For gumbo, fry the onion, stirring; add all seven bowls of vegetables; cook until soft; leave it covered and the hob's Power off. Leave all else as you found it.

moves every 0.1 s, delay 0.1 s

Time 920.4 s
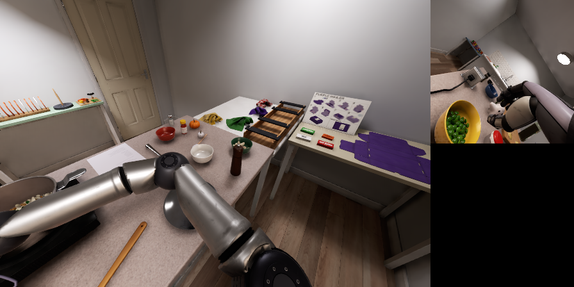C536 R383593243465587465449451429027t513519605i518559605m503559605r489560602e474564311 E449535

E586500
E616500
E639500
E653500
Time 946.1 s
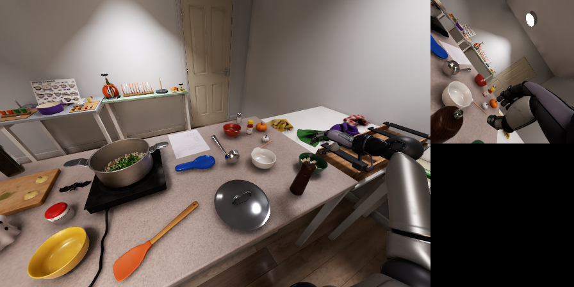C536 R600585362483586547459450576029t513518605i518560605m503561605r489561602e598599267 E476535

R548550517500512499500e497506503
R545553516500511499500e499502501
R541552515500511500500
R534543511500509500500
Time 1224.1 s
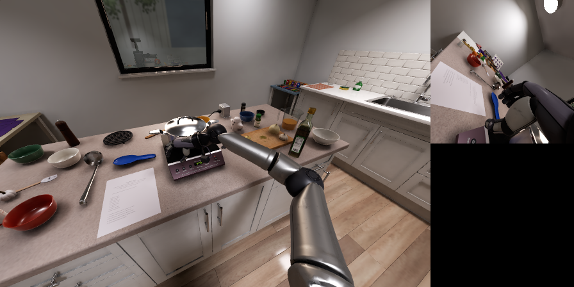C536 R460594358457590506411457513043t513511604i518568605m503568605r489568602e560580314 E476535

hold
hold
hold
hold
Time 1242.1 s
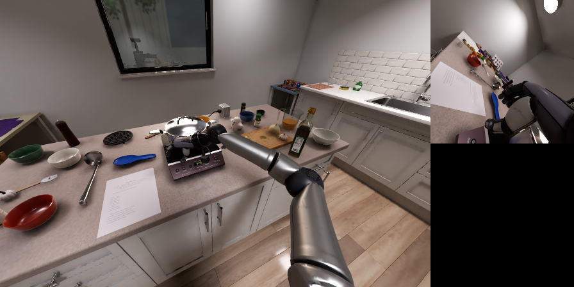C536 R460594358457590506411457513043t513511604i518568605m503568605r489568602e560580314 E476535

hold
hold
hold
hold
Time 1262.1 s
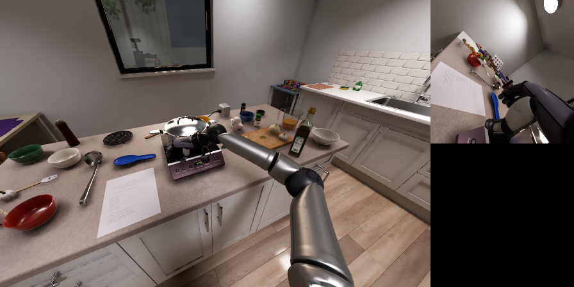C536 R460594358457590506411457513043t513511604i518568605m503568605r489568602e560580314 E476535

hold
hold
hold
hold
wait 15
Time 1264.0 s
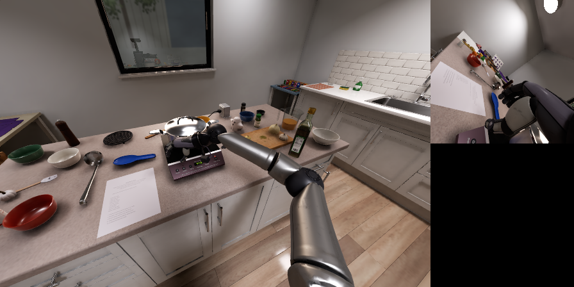C536 R460594358457590506411456513043t513511604i518568605m503568605r489568602e560580314 E476535

hold
hold
hold
hold
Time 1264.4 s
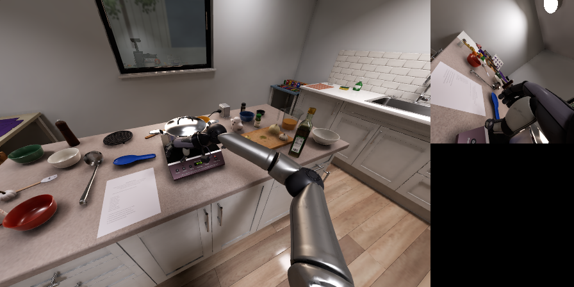C536 R460594358457590506411456513043t513511604i518568605m503568605r489568602e560580314 E476535

hold
hold
hold
hold
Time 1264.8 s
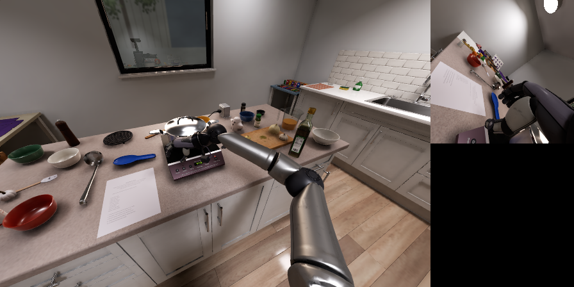C536 R460594358457590506411457513043t513511604i518568605m503568605r489568602e560580314 E476535

hold
hold
hold
hold
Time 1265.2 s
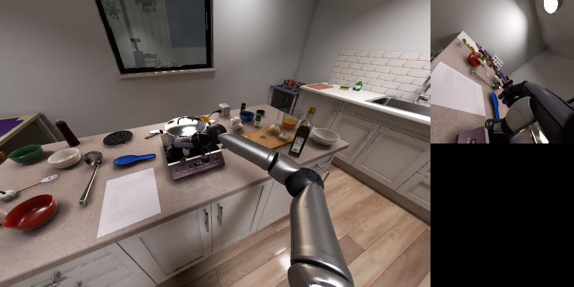C536 R460594358457590506411457513043t513511604i518568605m503568605r489568602e560580314 E476535

hold
hold
hold
hold
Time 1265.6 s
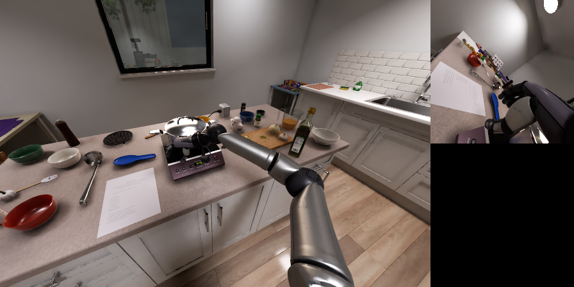C536 R460594358457590506411457513043t513511604i518568605m503568605r489568602e560580314 E476535

hold
hold
hold
hold
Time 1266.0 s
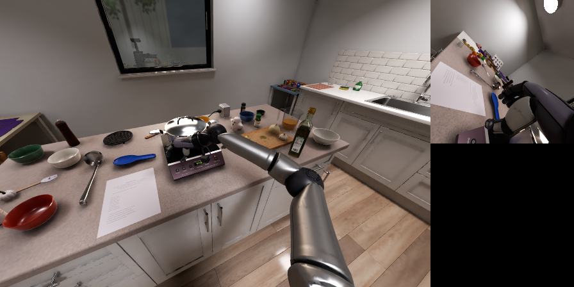C536 R460594358457590506411457513043t513511604i518568605m503568605r489568602e560580314 E476535

hold
hold
hold
hold
hold
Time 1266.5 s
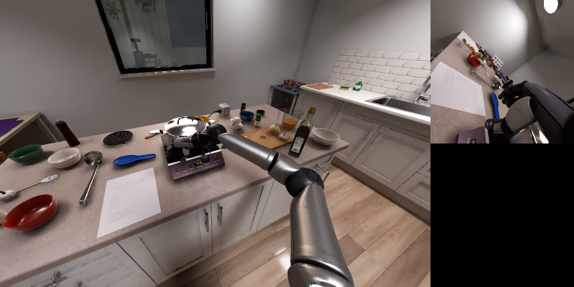C536 R460594358457590506411456513043t513511604i518568605m503568605r489568602e560580314 E476535

hold
hold
hold
hold
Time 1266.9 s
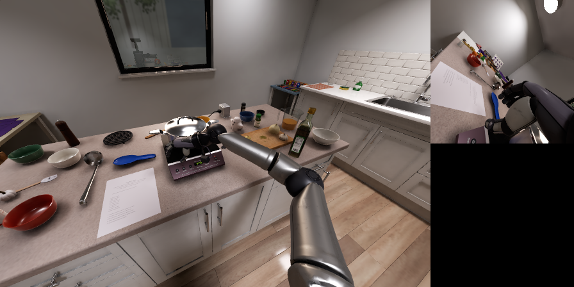C536 R460594358457590506411456513043t513511604i518568605m503568605r489568602e560580314 E476535

hold
hold
hold
hold
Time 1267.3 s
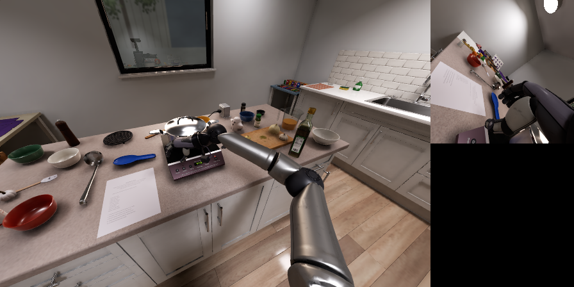C536 R460594358457590506411457513043t513511604i518568605m503568605r489568602e560580314 E476535

hold
hold
hold
hold
hold
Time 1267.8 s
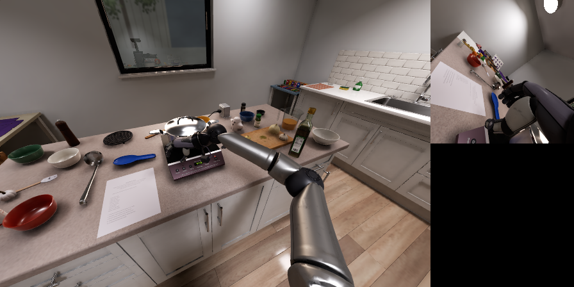C536 R460594358457590506411457513043t513511604i518568605m503568605r489568602e560580314 E476535

hold
hold
hold
hold
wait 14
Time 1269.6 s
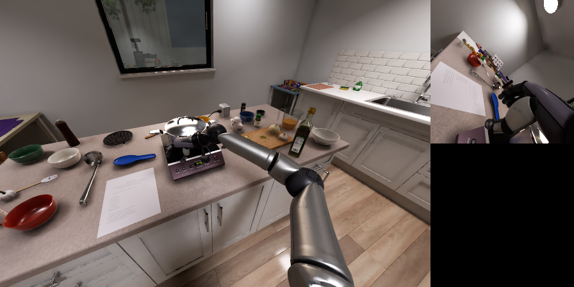C536 R460594358457590506411457513043t513511604i518568605m503568605r489568602e560580314 E476535

hold
hold
hold
hold
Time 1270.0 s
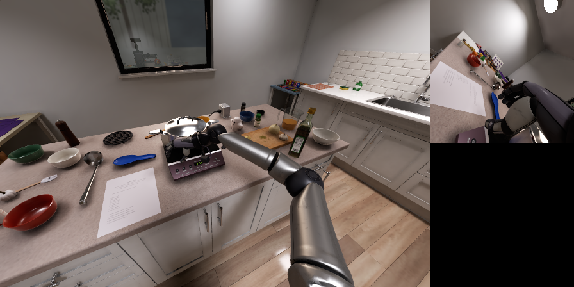C536 R460594358457590506411457513043t513511604i518568605m503568605r489568602e560580314 E476535

hold
hold
hold
hold
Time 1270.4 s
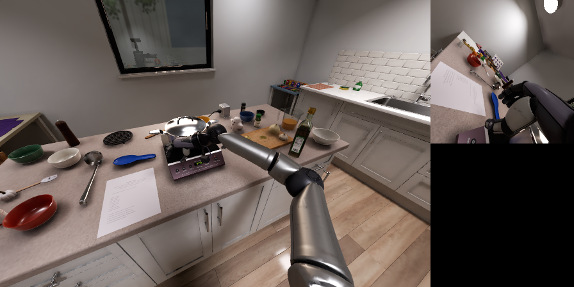C536 R460594358457590506411457513043t513511604i518568605m503568605r489568602e560580314 E476535

hold
hold
hold
hold
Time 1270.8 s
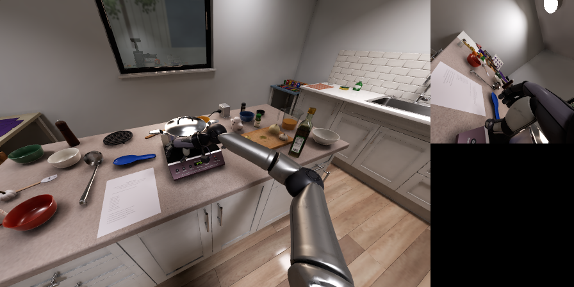C536 R460594358457590506411456513043t513511604i518568605m503568605r489568602e560580314 E476535

hold
hold
hold
hold
hold
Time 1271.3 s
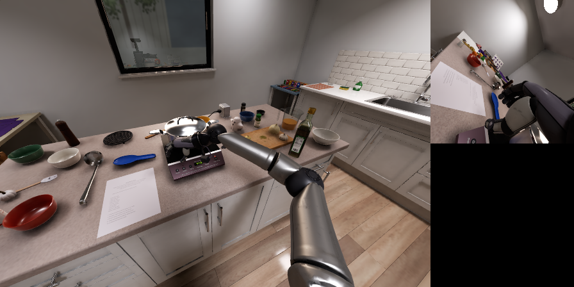C536 R460594358457590506411457513043t513511604i518568605m503568605r489568602e560580314 E476535

hold
hold
hold
hold
hold
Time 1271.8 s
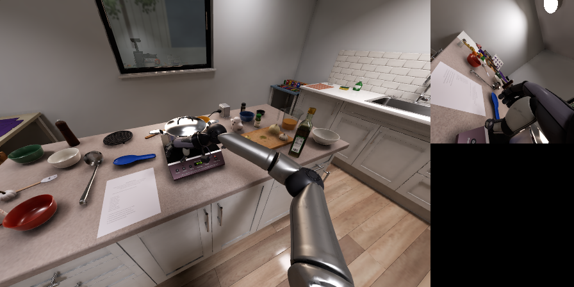C536 R460594358457590506411457513043t513511604i518568605m503568605r489568602e560580314 E476535

hold
hold
hold
hold
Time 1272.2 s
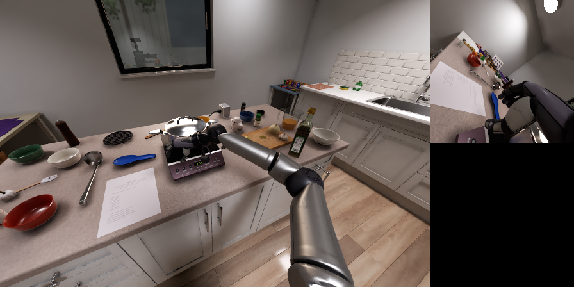C536 R460594358457590506411456513043t513511604i518568605m503568605r489568602e560580314 E476535

hold
hold
hold
hold
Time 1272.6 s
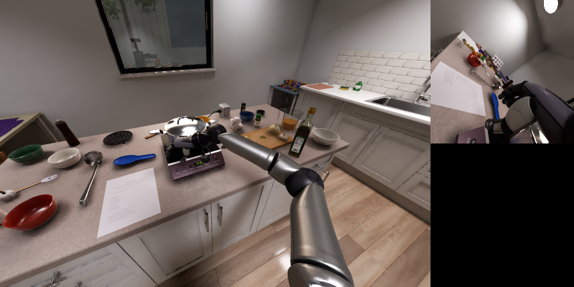C536 R460594358457590506411457513043t513511604i518568605m503568605r489568602e560580314 E476535

hold
hold
hold
hold
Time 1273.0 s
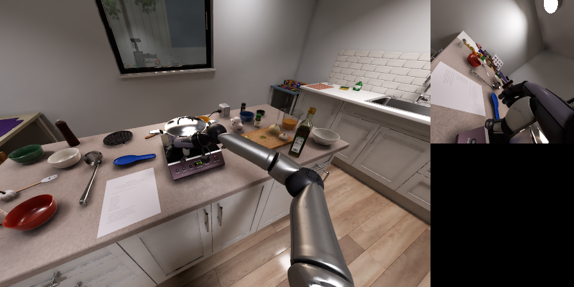C536 R460594358457590506411456513043t513511604i518568605m503568605r489568602e560580314 E476535

hold
hold
hold
hold
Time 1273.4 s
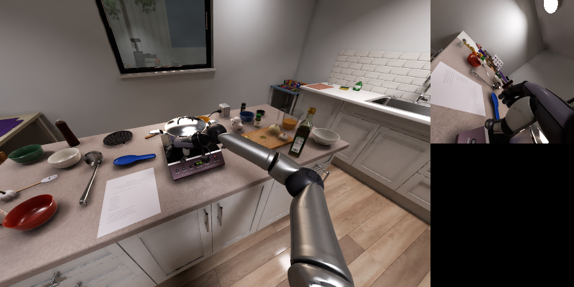C536 R460594358457590506411456513043t513511604i518568605m503568605r489568602e560580314 E476535

hold
hold
hold
hold
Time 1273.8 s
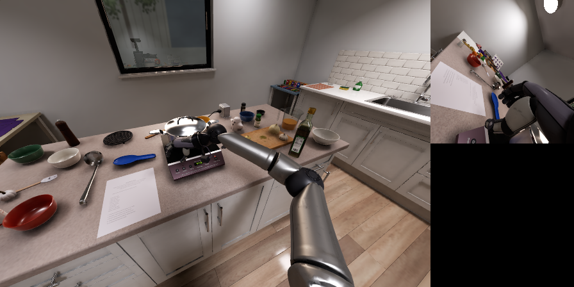C536 R460594358457590506411457513043t513511604i518568605m503568605r489568602e560580314 E476535

hold
hold
hold
hold
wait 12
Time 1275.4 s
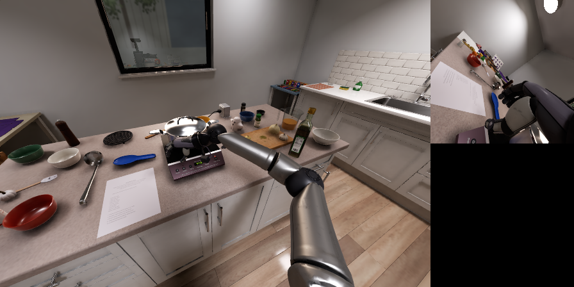C536 R460594358457590506411457513043t513511604i518568605m503568605r489568602e560580314 E476535

hold
hold
hold
hold
hold
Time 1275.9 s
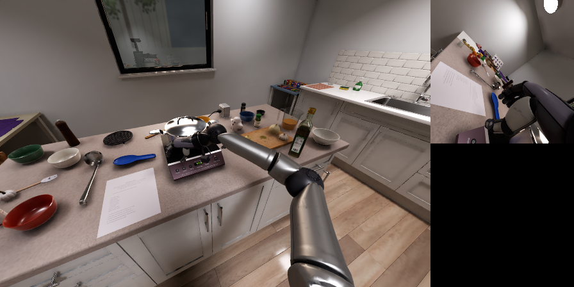C536 R460594358457590506411456513043t513511604i518568605m503568605r489568602e560580314 E476535

hold
hold
hold
hold
hold
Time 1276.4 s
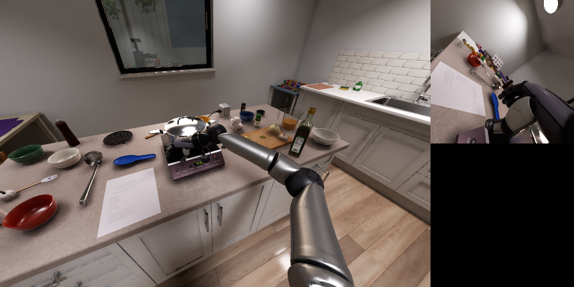C536 R460594358457590506411457513043t513511604i518568605m503568605r489568602e560580314 E476535

hold
hold
hold
hold
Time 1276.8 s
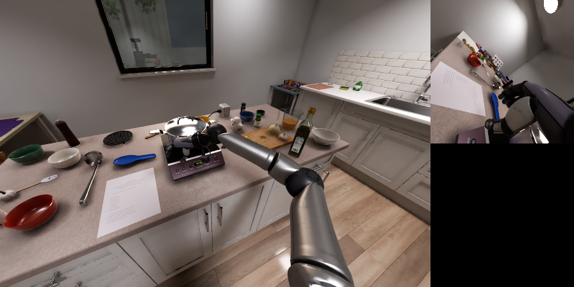C536 R460594358457590506411457513043t513511604i518568605m503568605r489568602e560580314 E476535

hold
hold
hold
hold
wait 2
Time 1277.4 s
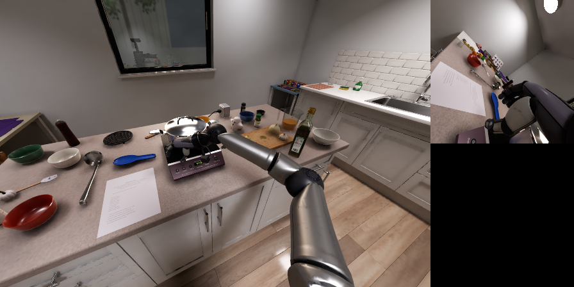C536 R460594358457590506411456513043t513511604i518568605m503568605r489568602e560580314 E476535

hold
hold
hold
hold
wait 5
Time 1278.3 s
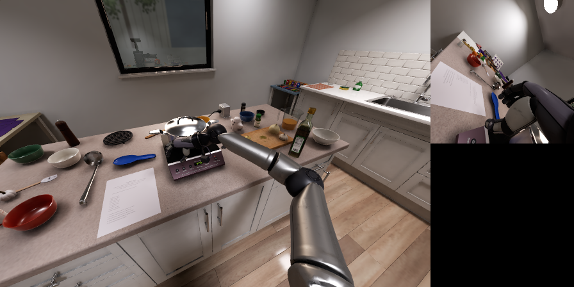C536 R460594358457590506411457513043t513511604i518568605m503568605r489568602e560580314 E476535

hold
hold
hold
hold
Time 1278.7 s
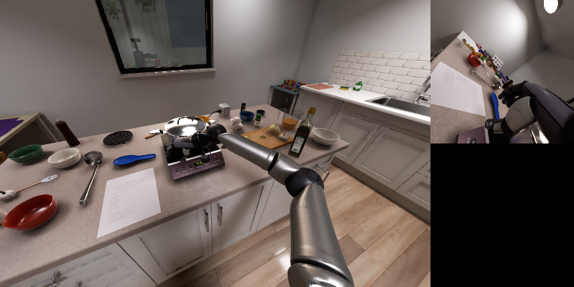C536 R460594358457590506411457513043t513511604i518568605m503568605r489568602e560580314 E476535

hold
hold
hold
hold
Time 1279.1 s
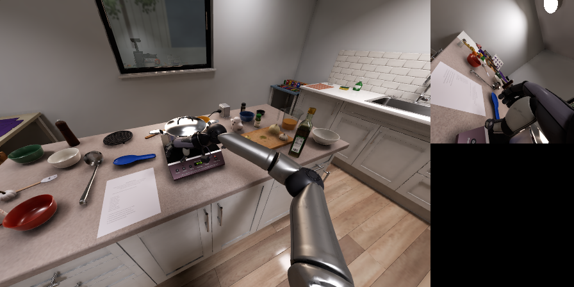C536 R460594358457590506411457513043t513511604i518568605m503568605r489568602e560580314 E476535

hold
hold
hold
hold
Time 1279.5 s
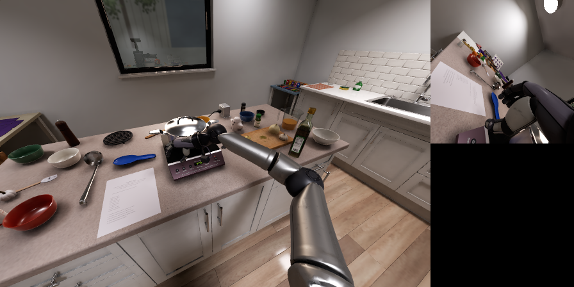C536 R460594358457590506411456513043t513511604i518568605m503568605r489568602e560580314 E476535

hold
hold
hold
hold
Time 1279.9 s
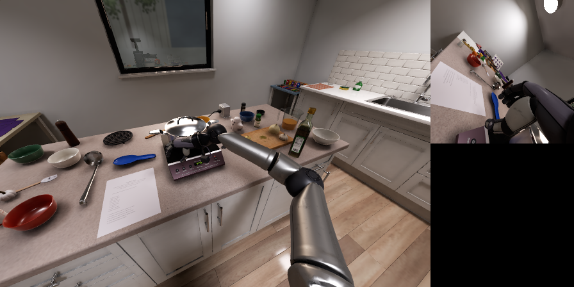C536 R460594358457590506411456513043t513511604i518568605m503568605r489568602e560580314 E476535

hold
hold
hold
hold
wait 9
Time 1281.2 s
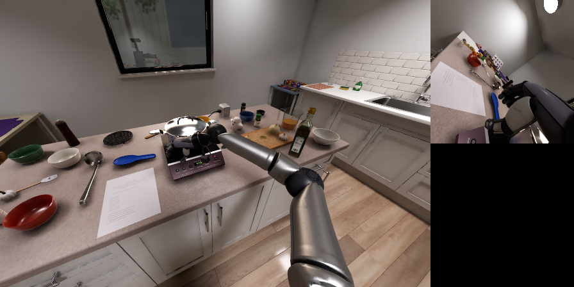C536 R460594358457590506411457513043t513511604i518568605m503568605r489568602e560580314 E476535

hold
hold
hold
hold
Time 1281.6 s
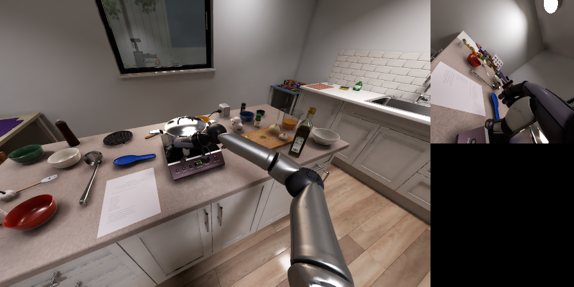C536 R460594358457590506411456513043t513511604i518568605m503568605r489568602e560580314 E476535

hold
hold
hold
hold
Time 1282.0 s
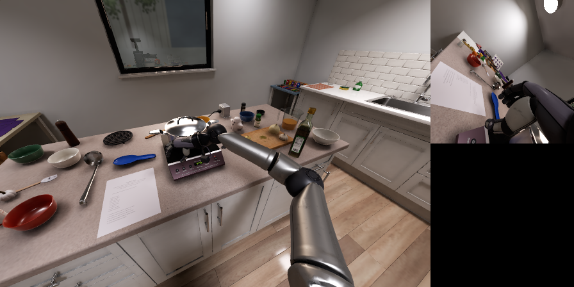C536 R460594358457590506411456513043t513511604i518568605m503568605r489568602e560580314 E476535

hold
hold
hold
hold
